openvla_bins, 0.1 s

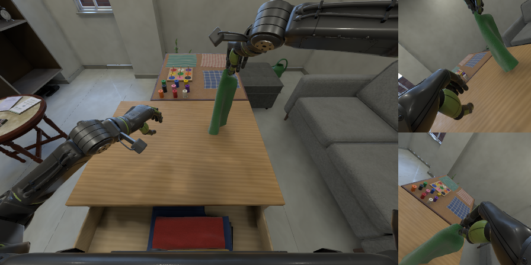R 107 -215 504, -3 43 90, -11 -90 42, 0, tips 15 42 124, 22 52 126, 5 42 122, -13 47 122, -27 49 109. L -158 -25 536, 17 28 95, -36 91 -21, 31, tips 15 -24 124, 21 -70 125, 4 -70 125, -12 -70 122, -28 -72 109. Base. Head 0 50. Camera 1332, 0 -64 -77

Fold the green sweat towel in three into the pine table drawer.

122 128 120 128 127 127 0 128 128 128 128 128 128 128 128 128 128 128 128 128 128 128 126 130 126 129 129 129 81 128 128 128 128 128 128 128 128 128 128 128 128 128 128 128 128 128 128 128 128
